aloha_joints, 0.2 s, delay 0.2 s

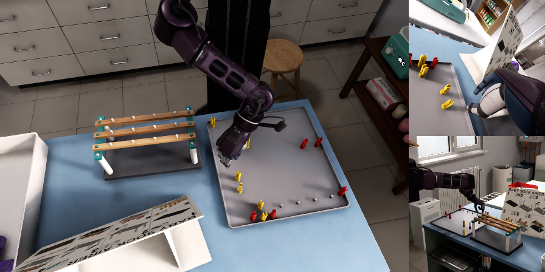R joints 79 3 -113 69 49 -80 117, 575 6 108, 3 -3 -100, 80 -59 4, 11, tips 13 23 104, 12 56 105, 5 37 63, -8 34 56, -18 33 50. Torso joints 816. Base. Camera 940 -15 809, -53 -8 -84, -10 99 -3
[1.377, 0.046, -1.968, 1.199, 0.861, -1.394, 2.049, 0.14, 0.013, 0.023, 0.104, 0.012, 0.056, 0.105, 0.005, 0.037, 0.063, -0.008, 0.034, 0.056, -0.018, 0.033, 0.050, 0.816, 0.000, 0.000, 0.000]

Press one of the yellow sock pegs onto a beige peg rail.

[1.220, -0.087, -1.855, 0.896, 0.756, -1.378, 1.974, 0.15, 0.013, 0.022, 0.104, 0.012, 0.056, 0.105, 0.005, 0.037, 0.062, -0.008, 0.034, 0.056, -0.018, 0.033, 0.050, 0.816, 0.000, 0.000, 0.000]
